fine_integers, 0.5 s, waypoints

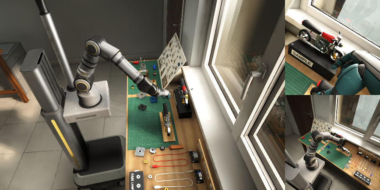R 504 -131 168, 5 31 -95, 99 -14 1, 38, tips 13 6 104, 13 76 106, 5 37 63. Base. Camera 264 -956 998, 10 72 -68, 98 -19 -5
50450,-13115,16841,-22015,-19212,-3618,3799,1259,577,10441,1288,7609,10584,519,3665,6255,0,0,0

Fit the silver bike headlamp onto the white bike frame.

46200,-3570,13506,-22800,-19734,-2535,2765,1312,1169,10440,1286,6717,10536,501,3606,6328,-5,-13,0
